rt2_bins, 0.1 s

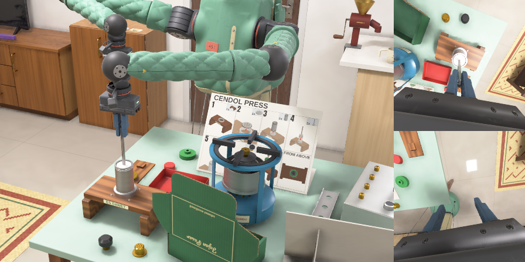R 530 -281 272, 0 1 -100, 20 -98 -1, 69. L 984 68 306, 0 0 -100, 19 -98 0, 9. Base. Camera 2047 895 992, -78 -42 -45, -48 88 1

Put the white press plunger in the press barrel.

0 128 128 128 128 128 128 96 128 128 116 128 128 128 252 128 128 128
